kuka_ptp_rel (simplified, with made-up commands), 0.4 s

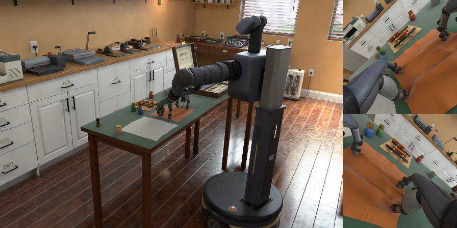R joints 66 -8 -91 93 29 -85 81, 417 206 796, 0 3 -100, 94 35 1, 55, tips 15 14 126, 25 80 127, 6 87 126, -10 41 64, -22 40 58. L joints 65 102 -98 135 28 -45 76, 361 398 796, 2 -2 -100, -98 -21 -1, 53, tips 15 -15 125, 25 -79 127, 6 -88 126, -9 -40 64, -21 -39 58. Torso joints 614. Base. Camera -1050 1497 1510, 72 -59 -37, -62 -78 3

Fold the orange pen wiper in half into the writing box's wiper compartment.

R: PTP_REL {A1 0.01, A2 0.08, A3 0.01, A4 0.19, A5 -0.03, A6 -0.07, A7 0.07}
R: GRIP(92.3)
R: SET_thumb({thumb_x 0.1, thumb_y -10.9, thumb_z -2.3})
R: SET_index({index_x -0.9, index_y 4.2, index_z -1.3})
R: SET_middle({middle_x 0.1, middle_y 2.4, middle_z -0.7})
R: SET_ring({ring_x 0.1, ring_y -0.9, ring_z 1.9})
R: SET_little({little_x 0.0, little_y 0.0, little_z 0.9})
L: PTP_REL {A1 0.01, A2 0.05, A3 0.01, A4 0.15, A5 -0.08, A6 -0.12, A7 0.07}
L: GRIP(96.0)
L: SET_thumb({thumb_x 1.1, thumb_y 13.3, thumb_z -2.8})
L: SET_index({index_x -1.9, index_y -14.7, index_z -3.9})
L: SET_middle({middle_x 0.1, middle_y -0.8, middle_z -0.1})
L: SET_ring({ring_x 0.0, ring_y 0.0, ring_z 2.2})
L: SET_little({little_x 0.0, little_y -0.2, little_z 1.1})
